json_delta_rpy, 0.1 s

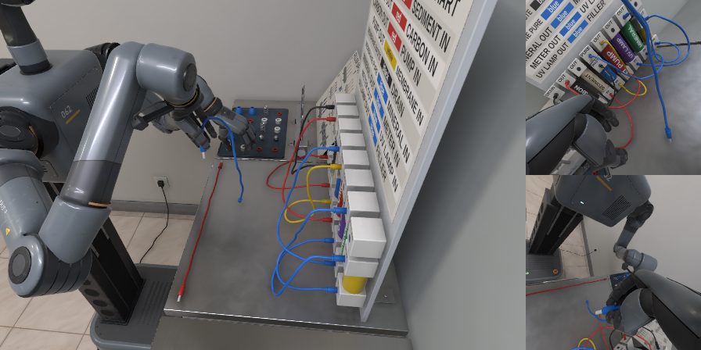R 459 -113 377, 35 7 -93, -55 82 -14, 4, tips 15 39 122, 25 60 125, 6 57 124, -13 51 120. L 484 121 186, 7 10 -99, -99 15 -5, 39, tips 17 -17 124, 26 -72 125, 6 -73 125, -15 -72 121. Base. Camera 663 -668 791, -10 74 -67, 99 10 -3

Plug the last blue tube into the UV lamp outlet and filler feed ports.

{"right": {"position": {"x": 0.3, "y": -1.2, "z": 0.3}, "grip": 0.00}, "left": {"position": {"x": -0.9, "y": 3.8, "z": -3.0}, "rotation": {"roll": 1.8, "pitch": 0.6, "yaw": -6.7}, "grip": 0.37, "thumb": {"thumb_x": 0.0, "thumb_y": 6.4, "thumb_z": -1.0}}}
